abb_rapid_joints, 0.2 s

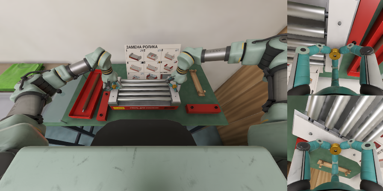R joints 98 37 -120 101 -110 76 -141, 498 -212 132, 0 0 -100, 100 2 0, 27, tips 0 -21 133, 19 11 133, -18 10 133. L joints 67 39 -73 101 -146 117 148, 497 200 131, 0 0 -100, -62 79 -1, 26, tips 0 21 133, 18 -10 133, -19 -11 133. Torso joints 437. Base. Head 0 57. Camera 97 0 659, 54 0 -84, 0 -100 0
T_ROB_R: MoveAbsJ [97.9,37.4,-119.6,100.7,-109.7,75.8,-140.8], vmax, fine, tool0;
T_ROB_R: g_MoveTo 26.7;
T_ROB_R: Set_thumb [0.0,-21.0,132.8];
T_ROB_R: Set_index [19.0,11.3,132.8];
T_ROB_R: Set_middle [-18.2,10.4,133.0];
T_ROB_L: MoveAbsJ [67.1,38.8,-72.8,101.0,-146.3,116.8,147.7], vmax, fine, tool0;
T_ROB_L: g_MoveTo 26.3;
T_ROB_L: Set_thumb [0.0,20.5,132.7];
T_ROB_L: Set_index [18.5,-10.5,133.0];
T_ROB_L: Set_middle [-18.8,-10.9,132.5];
Set_torso [437.4];
Set_base [0.0,0.0,0.0];
Set_head [0.0,57.3];

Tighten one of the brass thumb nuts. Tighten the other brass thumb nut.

T_ROB_R: MoveAbsJ [98.9,36.8,-121.5,100.5,-108.2,74.2,-159.8], vmax, fine, tool0;
T_ROB_R: g_MoveTo 19.9;
T_ROB_R: Set_thumb [0.0,-19.6,132.3];
T_ROB_R: Set_index [16.4,9.2,132.7];
T_ROB_R: Set_middle [-14.7,8.5,133.0];
T_ROB_L: MoveAbsJ [64.8,38.2,-69.4,101.1,-149.8,120.2,163.5], vmax, fine, tool0;
T_ROB_L: g_MoveTo 20.4;
T_ROB_L: Set_thumb [0.0,19.8,132.3];
T_ROB_L: Set_index [15.5,-8.7,133.0];
T_ROB_L: Set_middle [-16.2,-9.5,132.5];
Set_base [-0.1,0.1,0.0];
Set_head [-0.1,57.2];
